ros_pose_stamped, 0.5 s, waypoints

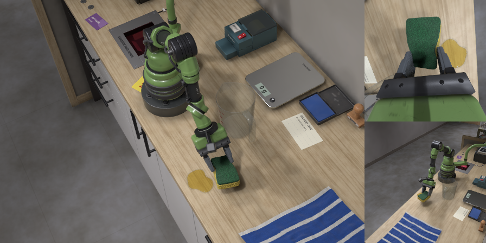R 256 -261 74, 42 -35 -84, -75 -65 -11, 50. Camera 606 -1211 1542, -27 57 -78, 95 31 -10
pose: {position: {x: 0.2557, y: -0.2613, z: 0.0742}, orientation: {x: 0.864, y: -0.415, z: 0.277, w: 0.069}}
gripper: {position: 0.0504}

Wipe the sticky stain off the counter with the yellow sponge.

pose: {position: {x: 0.1873, y: -0.2708, z: 0.0682}, orientation: {x: 0.837, y: -0.472, z: 0.263, w: 0.091}}
gripper: {position: 0.0485}
